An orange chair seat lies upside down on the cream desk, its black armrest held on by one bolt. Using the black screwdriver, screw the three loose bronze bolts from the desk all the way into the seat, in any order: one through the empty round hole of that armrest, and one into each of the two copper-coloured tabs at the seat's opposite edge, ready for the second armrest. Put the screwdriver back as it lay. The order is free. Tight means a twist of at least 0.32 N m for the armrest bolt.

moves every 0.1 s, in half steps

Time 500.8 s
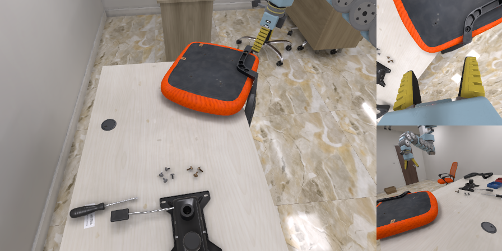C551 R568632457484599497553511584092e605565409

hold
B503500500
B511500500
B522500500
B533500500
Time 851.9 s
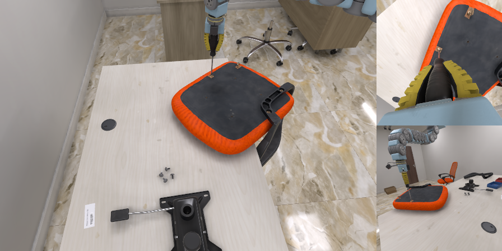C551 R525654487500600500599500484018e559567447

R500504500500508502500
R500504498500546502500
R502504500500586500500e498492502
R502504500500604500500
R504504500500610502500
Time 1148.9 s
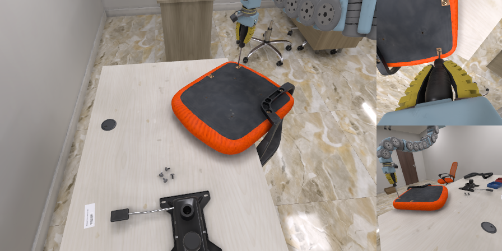C551 R562655506499600500425499567018e581582452

R502502500500544496500
R502502500500530496500
R504502500500522498500
R504502500500520498500
R502502500500520496500
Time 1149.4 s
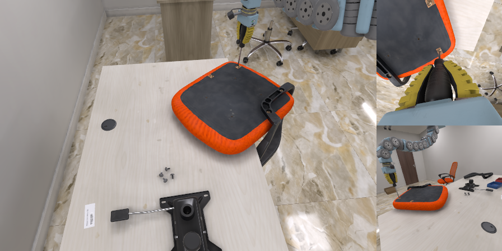C551 R562655506499600500451499587018e581581452

R502502498500524496500
R502502498500538498500
R504502498500554498500
R502502500498562498500
R502502500498562496500
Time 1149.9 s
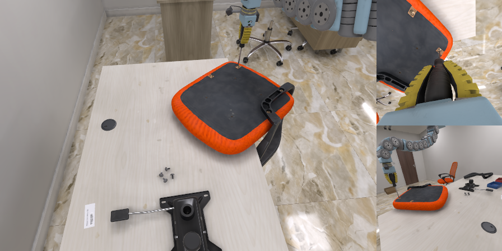C551 R562655506499600500495500600018e580581452

R502502498500562496500
R502502496500562498500
R502502498498562498500
R500502498498562498500e491490505
R500502498498564498500
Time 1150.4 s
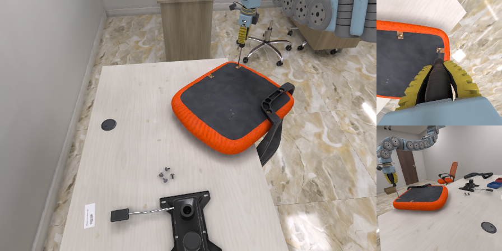C551 R562655506499600500552500585018e579580452

R500502498500558498500
R500502498498534498500
R502502498500512498500
hold
hold
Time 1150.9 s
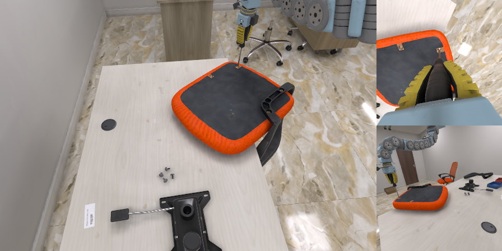C551 R562655506500600501570500572018e578580451

R500498498498486498500
R500494498498474498500
R500492500498482500500
R502492500498486500500
R500494500500450500500
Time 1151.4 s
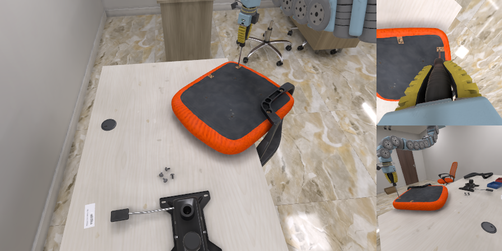C551 R562654505500600500554500584018e578579452

R498498500500410500500
R498500500500394500500
R498498502500390500500
R498500502500388500500
R500498504500390502500
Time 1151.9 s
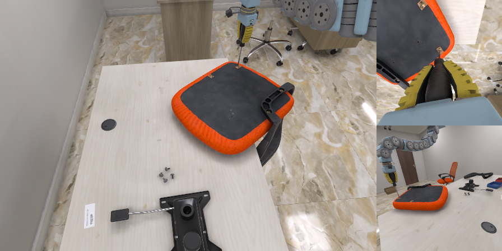C551 R562654505501600500465500594018e579580452

R500498500500390502500
R500500500500390500500
R498502500500390500500
R500498502500388500500
R500498500500390500500
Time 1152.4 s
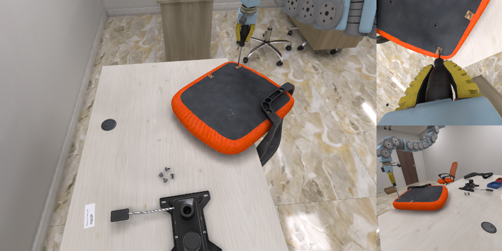C551 R562654506500600500401500514018e581581452

R498500500500390500500
R498500500500388500500e511484509
R500498502500390500500
R500496502500390500500
R498498500500390500500
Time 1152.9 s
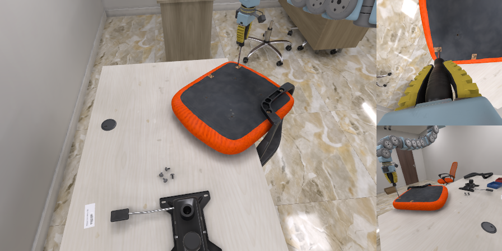C551 R561654506500600500439500420018e583576454

R502500500500394500500
R502498500500398500500
R500498500498398500500
R498498500498396500500
R498498500500394500500
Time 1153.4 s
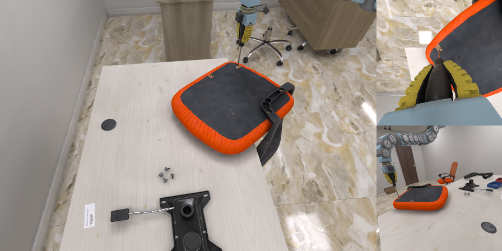C551 R561654506500600500545500411018e584567459

R502502498500394500500
R502502498500424500500
R500502500500468500500
R500500500500492500500
hold
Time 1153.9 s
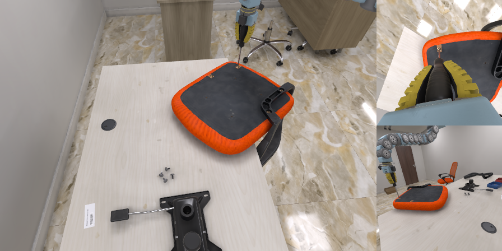C551 R561654506500600500580500440018e585567458

hold
hold
R500500502
R500502502
hold
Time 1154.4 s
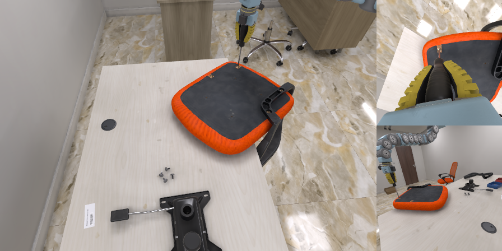C551 R561654506500600500580500439018e585567458

R500502500
hold
hold
R498502498
R498500498
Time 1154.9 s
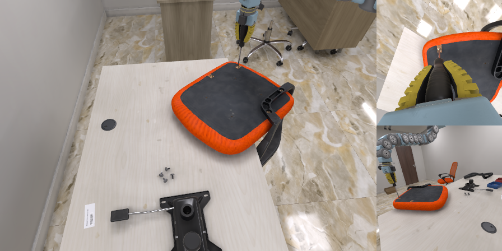C551 R561654506500600500580500439018e584567458

R498500498
hold
hold
R498502498
hold
hold
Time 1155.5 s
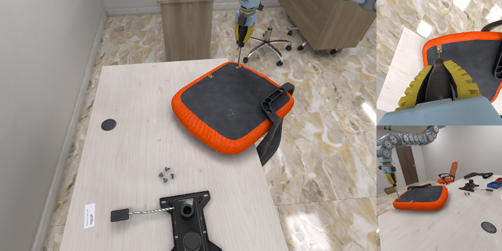C551 R561655506501600501580500439018e584567458

R500498500
hold
R500500500
R500502500
R500504500498504500500
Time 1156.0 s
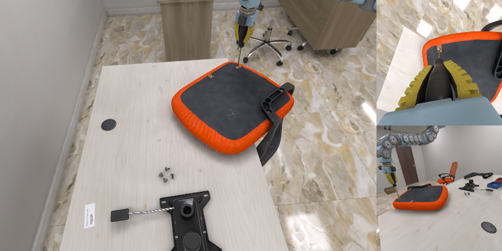C551 R561655506500600500579500439018e584568458

R500504500500526500500
R498502498500550500500
R502502500500560502500
R500502500500564502500
R502502500500564500500
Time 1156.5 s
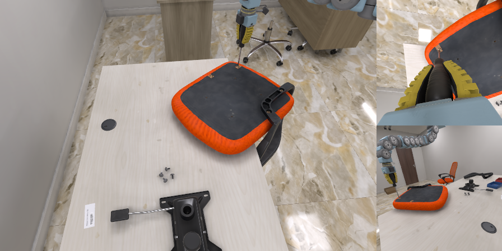C551 R561655506499600500546500411018e585572457

R500502500500560500500
R500502500500546500500
R500502502500530500500
R500502500500522500500
R500502500500522500500
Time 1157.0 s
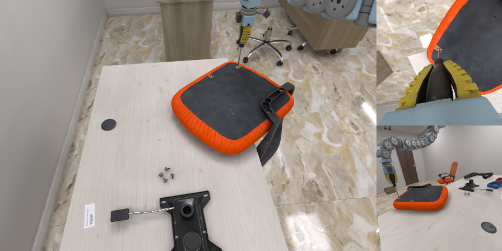C551 R561655506499600500507500400018e584576455

R500502500500522498500
R502502500500524500500
R502502500500540500500
R502504500500556500500
R502502500500562498500
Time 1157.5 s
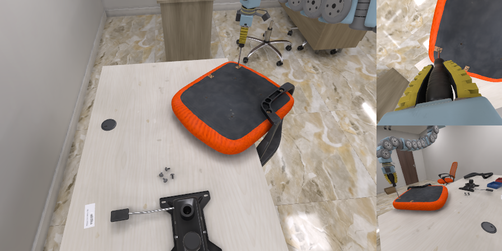C551 R562655506499600500470500405018e583579454

R502502500500562498500
R502502500500562498500
R502502500500562500500
R502502500500548500500
R500500500500484500500
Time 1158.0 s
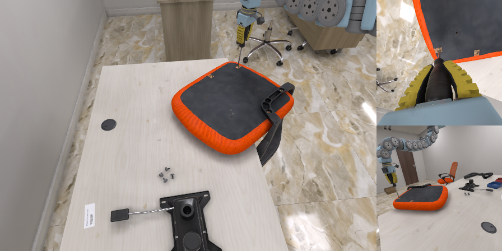C551 R562655506500600500432500427018e582580453

hold
hold
hold
hold
R500502500
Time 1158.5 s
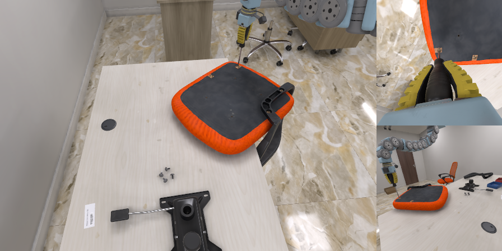C551 R562655506500600500440500420018e582580453

R500504500500504500500
R500506500500522500500
R500506498500538500500
R500506498500528500500
R500506498500512500500
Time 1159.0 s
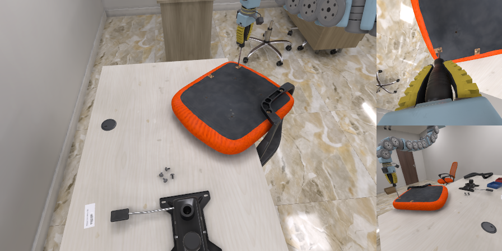C551 R562655506500600500427500432018e581580453

hold
hold
R502504498500496502500
R502502498500486502500
R502498500500484500500
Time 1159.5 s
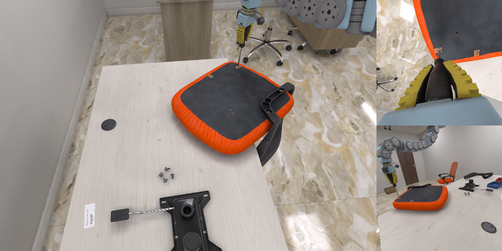C551 R562655506500600501431500427018e582581453

R500492500498484500500
R500482500500488500500
R500478500500490500500
R500480500500480500500
R500482500500468500500
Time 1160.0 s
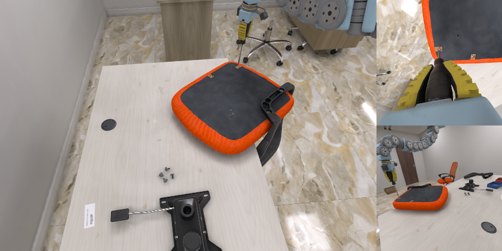C551 R562650506499600501444500417018e582580452

R500484498498460500500
R500482498498454500500
R500476500500450500500
R500478498500450500500
R500480502500454500500
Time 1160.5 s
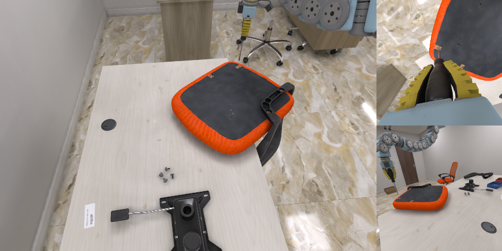C551 R562645505499600500487500401018e583578452

R502484500500460500500
R500488498500470500500
R500492498500480500500
R500496500500490498500
R502500500
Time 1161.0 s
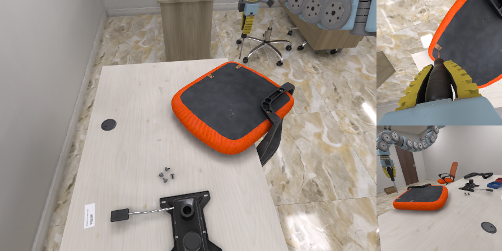C551 R562643505500600500508500400018e582577452

R500498500500500500500
hold
R500500500 B500499500
B498496503
B496490509
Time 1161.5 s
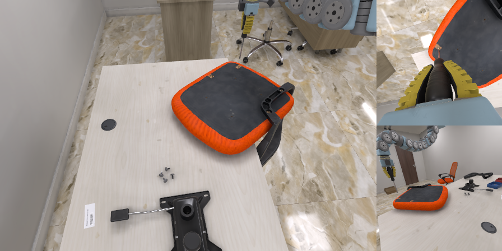C551 R562642505500600500509500400018e583577452

B494483516
B491476522
B488469527
B484463532
B481458538
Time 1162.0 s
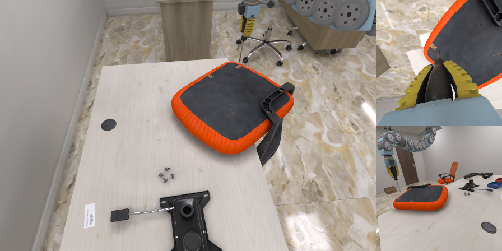C551 R561642499500600500517500401018e587577448

B478453543
B473450546
B469447549
B467445551
B463444553
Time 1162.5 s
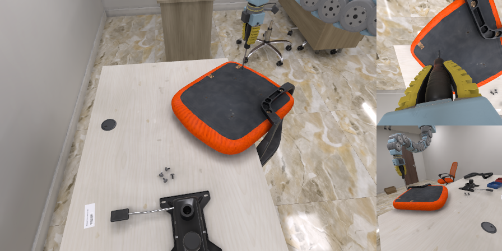C551 R563642482500600500537500407018e597577438

B459445555
B457446555
B455448554
B454452553
B454456551
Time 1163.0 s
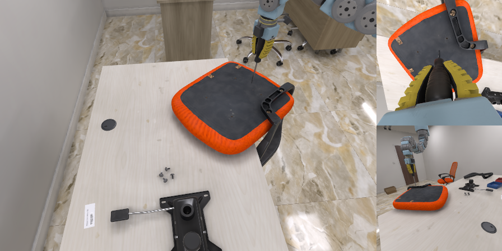C551 R570643456500600500555500417018e612577421

B455460549
B457464546
B460470541
B463475536
B468479532
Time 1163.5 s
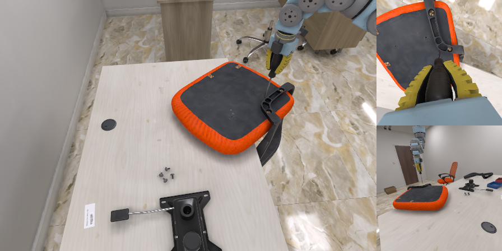C551 R580643432500600500568500427018e628577404

B473483527
B479488520
B485492514
B492495508
hold
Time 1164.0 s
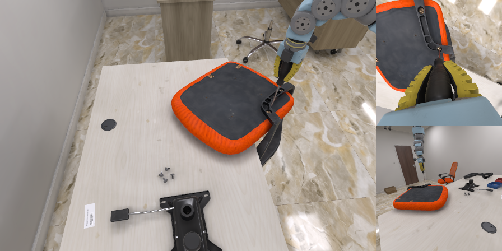C551 R584643423500600500572500431018e635577396

hold
hold
hold
hold
R500510498500496500500
R500520496500492500500
